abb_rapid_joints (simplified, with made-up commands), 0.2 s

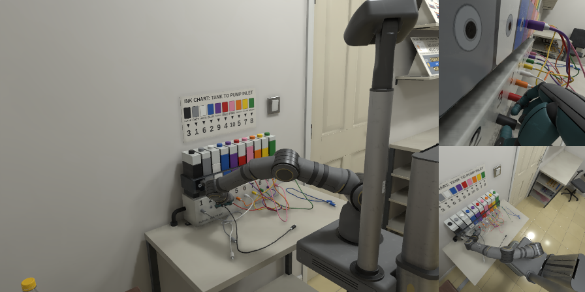R joints -52 62 -30 65 -25 61 156, 594 184 65, 57 -3 -82, -7 -100 -1, 11, tips 15 23 90, 14 56 91, 5 37 62. Torso joints 530. Base. Camera -467 935 696, 79 -56 -26, -59 -81 -5
MoveAbsJ [-51.9,62.5,-30.0,65.5,-25.4,61.0,156.3], v10, fine, tool0;
g_MoveTo 10.6;
Set_thumb [14.5,23.1,90.3];
Set_index [14.4,56.0,91.4];
Set_middle [5.1,36.7,61.7];
Set_torso [529.7];
Set_base [0.0,0.0,0.0];

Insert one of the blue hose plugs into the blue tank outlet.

MoveAbsJ [-55.8,55.1,-31.4,73.4,-26.5,61.2,156.5], v200, fine, tool0;
g_MoveTo 10.8;
Set_thumb [14.1,22.5,90.5];
Set_index [14.1,56.6,92.1];
Set_middle [5.1,36.7,61.6];
